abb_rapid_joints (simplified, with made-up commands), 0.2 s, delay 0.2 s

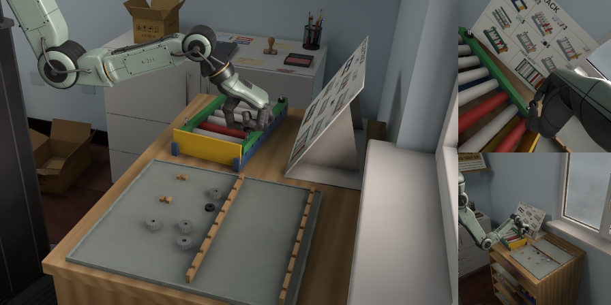R joints -25 14 96 2 -73 -3, 606 273 87, 1 0 -100, 88 47 0, 8, tips 23 36 129, 24 73 131, 8 52 87, -14 48 77. Torso joints 758. Base. Camera 1153 -718 668, -45 74 -49, 84 54 4
MoveAbsJ [-25.1,14.0,95.7,1.6,-72.5,-2.7], v10, fine, tool0;
g_MoveTo 7.7;
Set_thumb [22.9,35.7,128.8];
Set_index [23.9,72.9,130.5];
Set_middle [8.3,52.2,86.7];
Set_ring [-13.6,48.2,76.9];
Set_torso [757.7];
Set_base [0.0,0.0,0.0];

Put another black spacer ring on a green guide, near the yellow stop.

MoveAbsJ [-24.8,14.3,95.2,1.9,-72.9,-2.9], v20, fine, tool0;
g_MoveTo 7.0;
Set_thumb [22.9,36.2,128.4];
Set_index [23.7,72.7,130.6];
Set_middle [8.2,52.2,87.4];
Set_ring [-13.7,48.3,77.7];
Set_base [-0.1,0.0,0.0];
